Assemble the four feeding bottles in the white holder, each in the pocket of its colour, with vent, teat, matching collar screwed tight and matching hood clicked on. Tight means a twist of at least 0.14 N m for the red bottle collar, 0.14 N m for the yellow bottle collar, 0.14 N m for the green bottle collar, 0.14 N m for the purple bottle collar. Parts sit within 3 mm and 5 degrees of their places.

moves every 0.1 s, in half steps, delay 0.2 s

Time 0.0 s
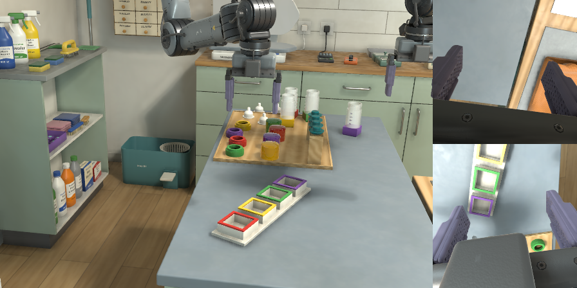C521 R523587540500600500401500514094e477557614 L617578549500600500599500486094e667480593

hold
B500499503
B500496509
B499491518
B499486528
B499482537
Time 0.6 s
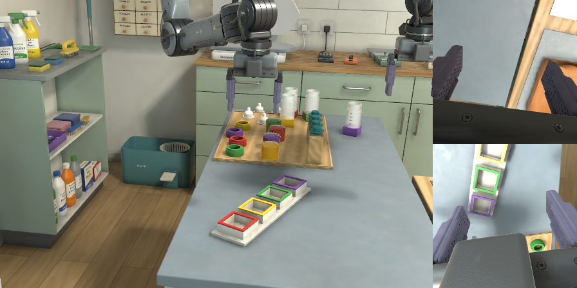C521 R524587540500600500401500512094e476557613 L618578552500600500599500489094e666480598

B499478545
B499475552
B500472558
B500469564
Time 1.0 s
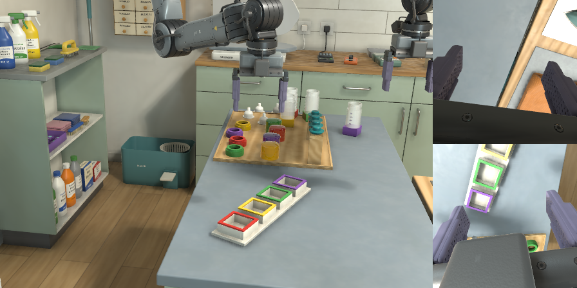C521 R528587542500600500400500498094e471557608 L619578566500600500600500502094e661480619

B500466569
B499464573
B499463576
B500462578
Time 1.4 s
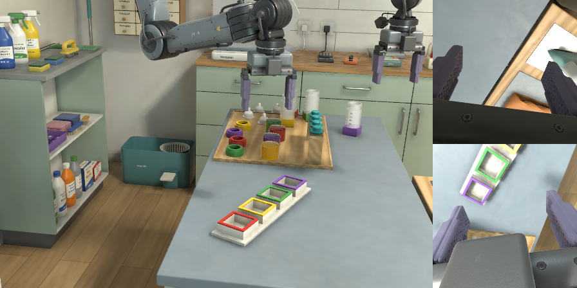C521 R533587546500600500403500477094e463557598 L617578589500600500597500523094e647480649

B500462579
B500462579
B500463576
B500464574
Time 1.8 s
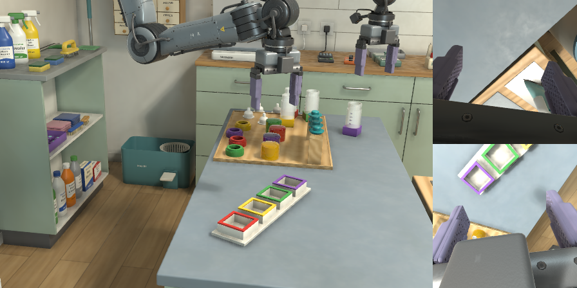C521 R538587553500600500411500454094e458557586 L609578615500600500589500547094e624480680

B500466571
B500468566
B499471560
B499474554
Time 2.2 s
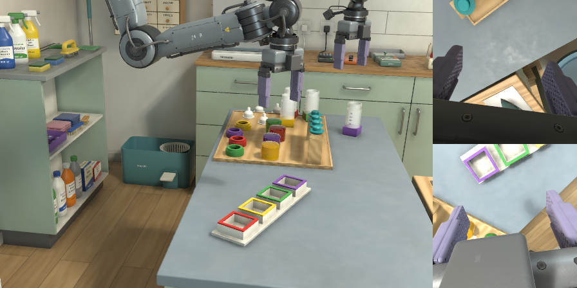C521 R542587559500600500424500435094e456557573 L597578635500600500576500565094e597480702

B499478547
B499482539
B499485530
B500489522
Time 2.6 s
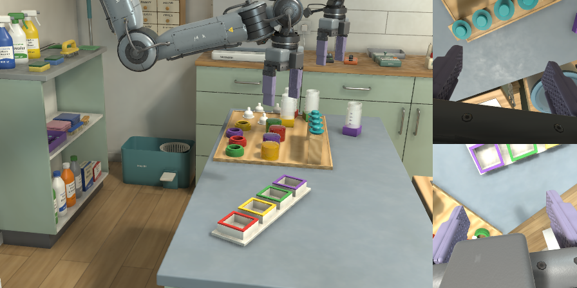C521 R543587564500600500434500425094e456557565 L586578647500600500565500576094e576480714

B500494513
hold
hold
hold
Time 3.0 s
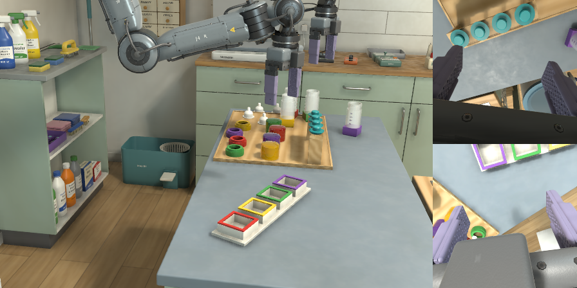C521 R543587565500600500438500422094e456557563 L583578651500600500562500578094e570480716

hold
R497498476500506500500
R491496449500514500500
R486496423500520500500
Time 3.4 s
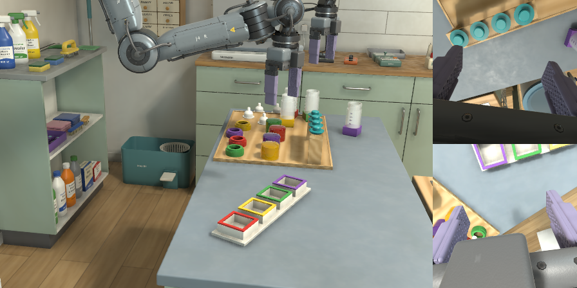C521 R543586563500600500436500423094e456557562 L583578651500600500562500578094e570480716

R480496410500522500500
R473494403500526500500
R467494401500528500500
R461494402498526500500
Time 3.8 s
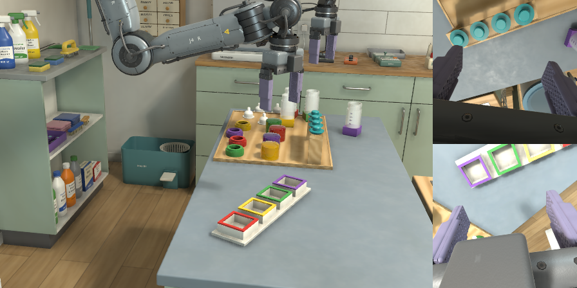C521 R539585544500600501424500435094e453558558 L583578651500600500562500578094e570480716

R457494405498526500500
R452494407500528500500
R448498412500528500500
R443500415498528500500
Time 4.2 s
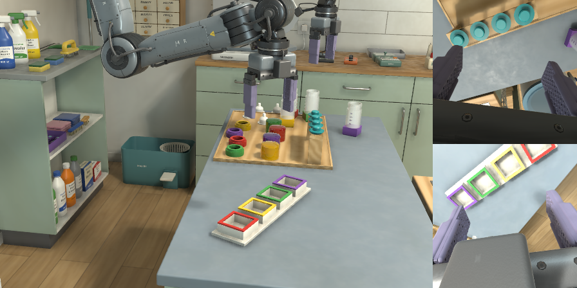C521 R529584523500600501412501453094e449558552 L583578651500600500562500578094e570480716

R437500417498528502500
R433500422500528502500
R430500424500528500500
R424500429500528500500
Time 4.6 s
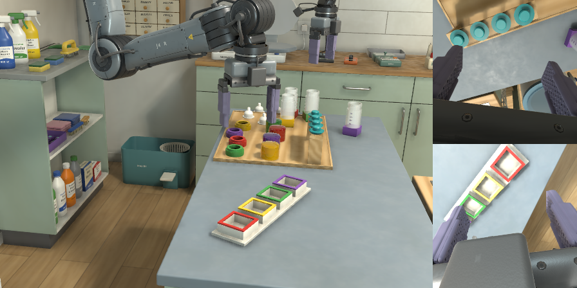C521 R515584504500600500404500473094e442559548 L583578651500600500562500578094e570480716

R421500434498528500500
R417500438498528500500
R414502445500530502500e477502507
R411500449500530502500e486504518
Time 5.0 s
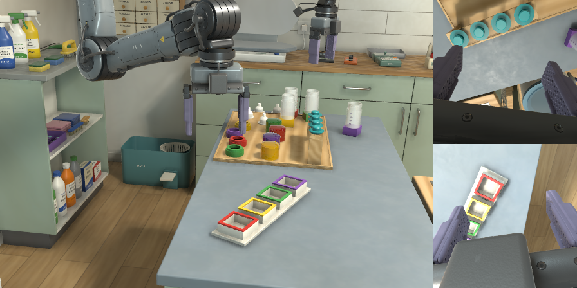C521 R497584489501600500400501495094e435559547 L583578651500600500562500578094e570480716

R409500453500530500500e493504521
R408500460498530500500e499504524
R411500467498528502500e503504522
R426502477500522502500e500502514
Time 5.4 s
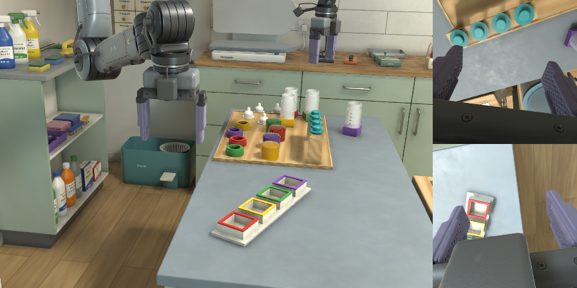C521 R477584478501600500402501519094e434560552 L583578651500600500562500578094e570480716

R446502485500516500500e495500509
R471500492e494500503
Re496500501
R502498500500502502500
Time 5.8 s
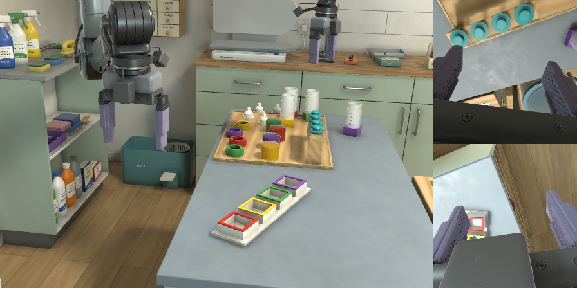C521 R464584475501600500405501531094e434560554 L583578651500600500562500578094e570480716

hold
R500500500
L502502504500500500480
L514514514500502500500
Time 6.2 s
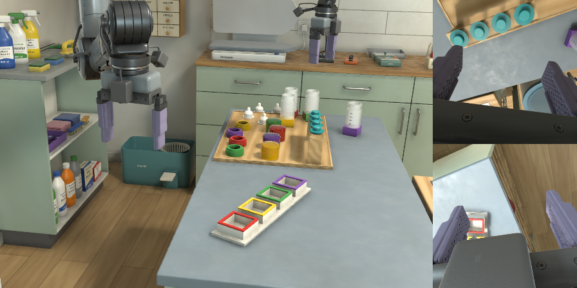C521 R464584475500600500405500532094e433560554 L583578651500600500562500578094e570480716

L528528531500508500500
L544544547500518500500
L556554557500530500500
L560556559500536498500
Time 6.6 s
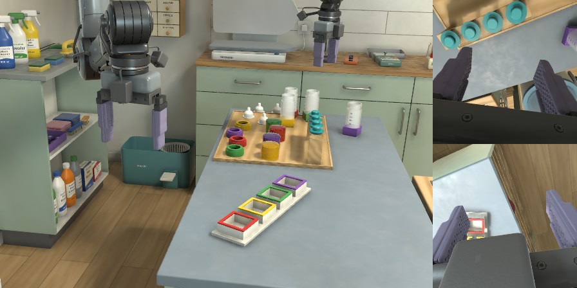C521 R464584475500600500405500532094e433560554 L589584657500600500568500574074e568480718

L560558561500536498500
L559558563500536500500
L561558563500536500500
L561558563500536498500
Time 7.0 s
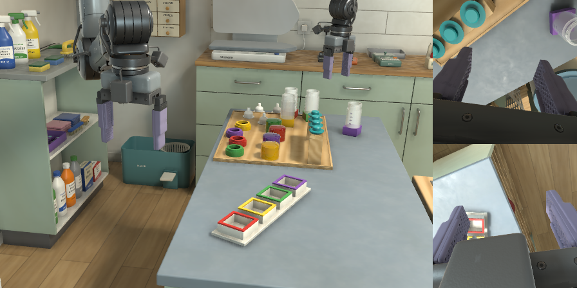C521 R464584475500600500405500532094e433560554 L603597671499600500585500552074e568482717

L561558563500536498500
L560556561500534500500
L558554557500532500500
L544544547500528498500e522524467
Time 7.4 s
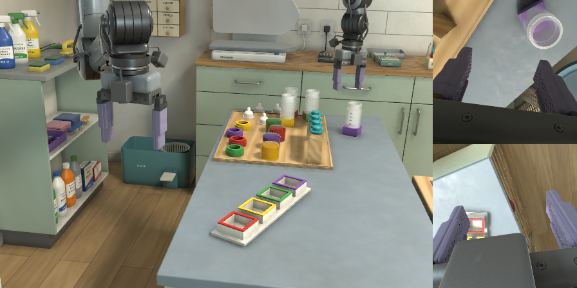C521 R464584475500600500405500532094e433560554 L616611685499600500596501527074e573487712

L532532532500520498500e516516472
L518516516500510498500
L505504505
hold
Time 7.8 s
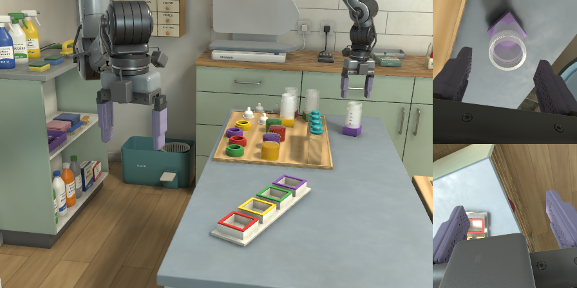C521 R465584475500600500405500532094e433560554 L624618692500600499599500512074e576491706

hold
L500522498502500500500
L500546498
L499562496
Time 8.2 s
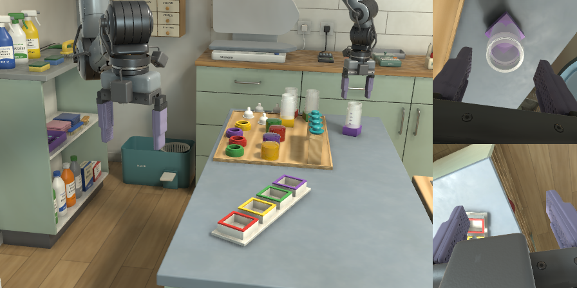C521 R465584475500600500405500532094e433560554 L624620693500600500599500512074e577493705

L500564500
L500556500
L500542500
L500522500
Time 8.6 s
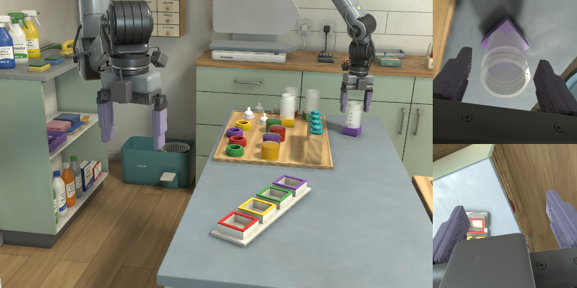C521 R464584475500600500405500532094e433560554 L624633692500600500599500512074e578503696

hold
hold
L502500500500500500468
hold
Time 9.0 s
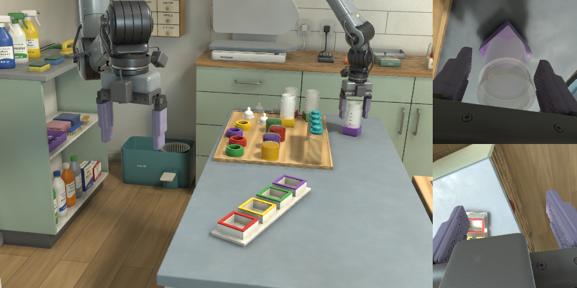C521 R465584475500600500405500532094e433560554 L624636692500600500599500512074e578505695

hold
hold
hold
hold
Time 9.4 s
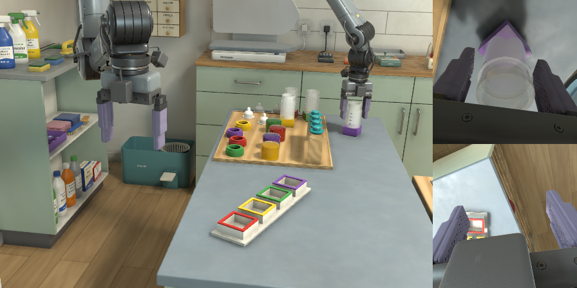C521 R465584475500600500405500532094e433560554 L624636692500600500599500511054e578506694

hold
hold
L495478493
L489456479
L479444460
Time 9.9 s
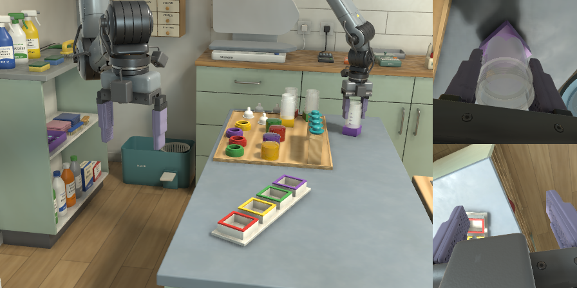C521 R464584475500600500405500532094e433560554 L623634692500600500599500511051e578504696

L464444440
L456446427e497456525
L456450423
L455452421
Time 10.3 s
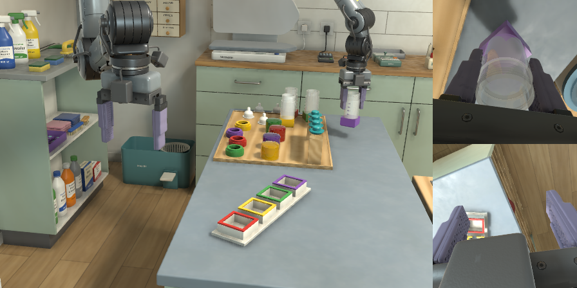C521 R464584475500600500405500532094e433560554 L617622679500600501599500512051e577493703

L456454423
L456454423
L455452421
L455454421
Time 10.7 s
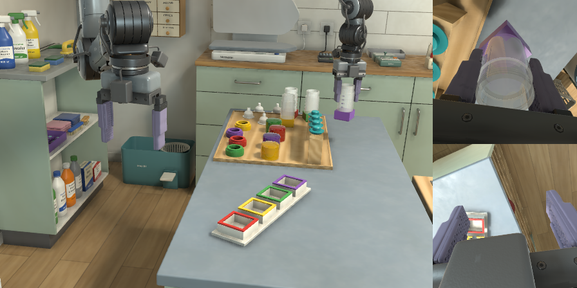C521 R465584475500600500405500532094e433560554 L607611662500600501599500512051e577489705

L455458419
L451468418500502500500e522496465
L450480414
L450492414
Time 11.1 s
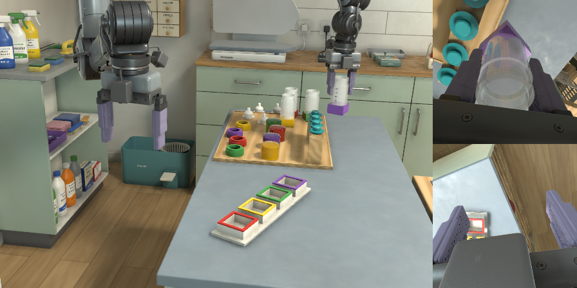C521 R465584475500600500405500532094e433561554 L596602644500600500599500511051e580488700

L448500412
L448500410
L450500412
L450504412e519516415
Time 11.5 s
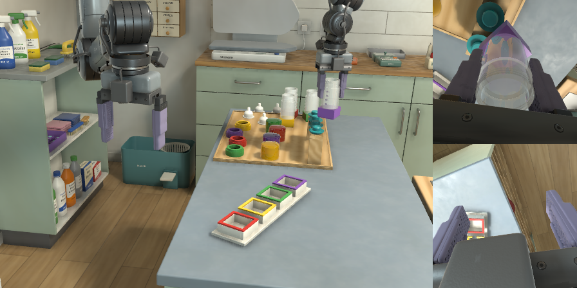C521 R464584475500600500405500532094e433561553 L585601624500600501599500511051e586492686

L448510412
L450518414
L451530418
L453538417498502500500
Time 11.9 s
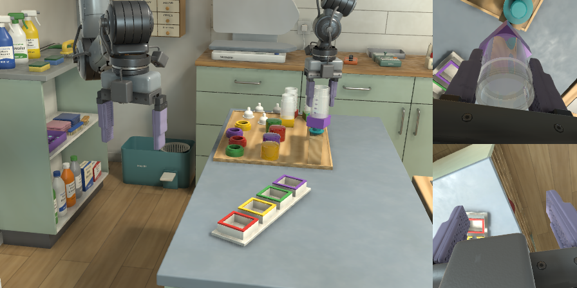C521 R465584475500600500405500532094e433560553 L574603604500600501599500511051e589497666

L455540419
L453542421e478534410
L453542421500500500500
L455542421
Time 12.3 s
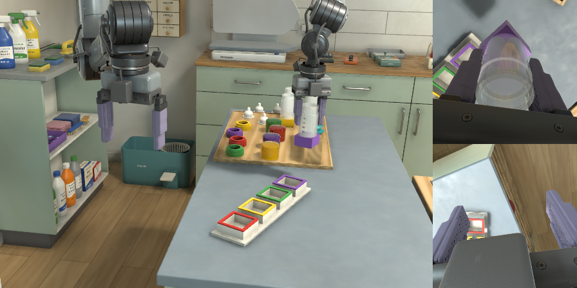C521 R465584475500600500405500532094e433561553 L563613586500600500599500510051e585506646

L458540425
L464532440
L474520457
L489510479
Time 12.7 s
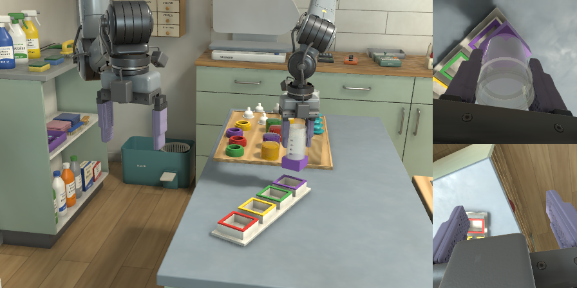C521 R464584475500600500405500532094e433561553 L554621570500600500599500510051e576514629

hold
L500500500
hold
L500502500
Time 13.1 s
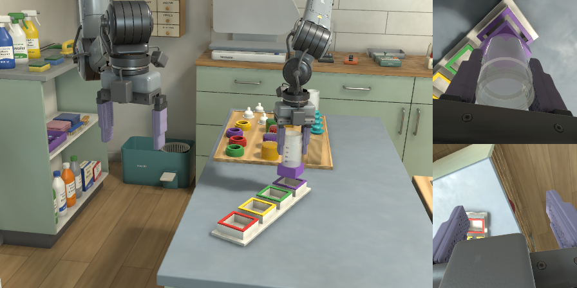C521 R465584475500600500405500532094e433561553 L552623567500600500599500510051e575515626

L502518502500502500500
L501534504e489512493
L498536502e489512493
L502530500
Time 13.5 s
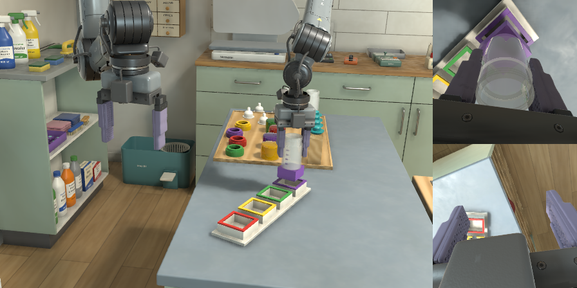C521 R465584475500600500405500532094e433561553 L552627568500600500600500509051e573517626

L502528500
L500526500
L498518500
hold
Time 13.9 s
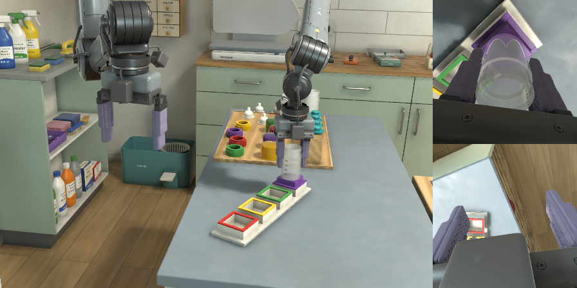C521 R464584475500600500405500532094e433561553 L552633568500600500600500509051e571520624

hold
hold
L500502500500500500517
hold
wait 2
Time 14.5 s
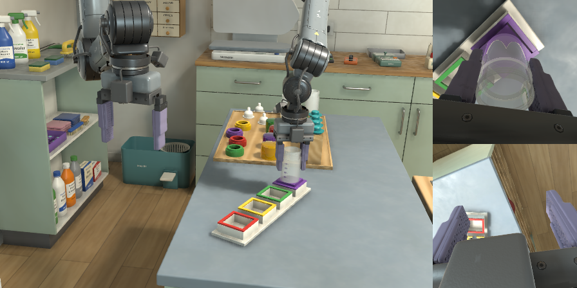C521 R465584475500600500405500532094e433561553 L552634568500600501600500509052e570520624

hold
hold
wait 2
L502474500
L502446502
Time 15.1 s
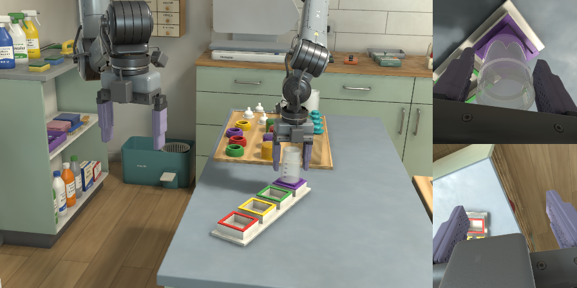C521 R465584475500600500405500532094e433561553 L552634568500600501600500509068e570520624

L505422505
L502414516500500500506e538452525
L512438549e541460549
L523472584500498500500e539478580
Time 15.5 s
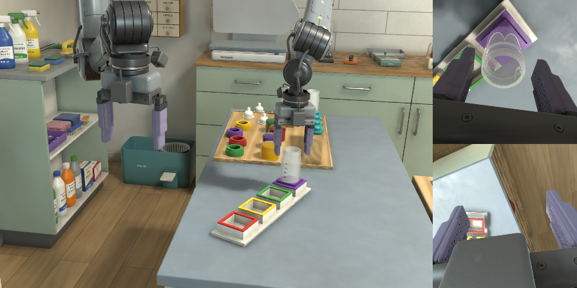C521 R464584475500600500405500532094e433561553 L553618569500600500600500509068e577512629

L526492604502496502500e534484594
L526500606500494502500e527484597
L526502604500494500500
L526502606502496500500
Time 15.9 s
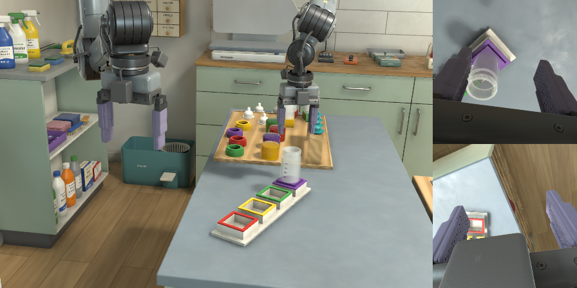C521 R465584475500600500405500532094e433560554 L558614590500600500599500512074e585508648

L526502604500496500500
L525500602500494500500
L526500604500494500500e495472598
L526502604500494500500
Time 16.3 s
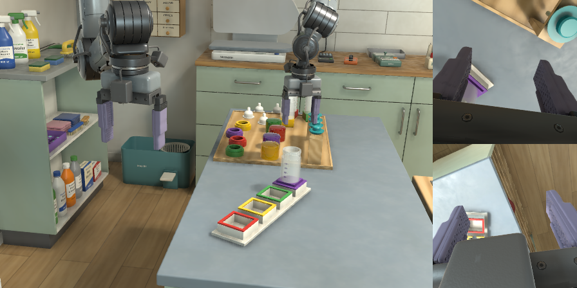C521 R465584475500600500405500532094e433560554 L564615613500600500599500516074e586504671

L527500601
L528500603500496500500
L526500604500494502500
L526502604500494502500
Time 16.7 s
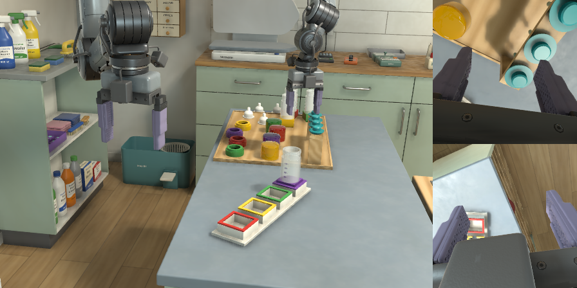C521 R465584475500600500405500532094e433561553 L570615636500600500598500520074e582497693

L527502601500494500500
L526500604
L526500604500496500500
L527500601500494500500
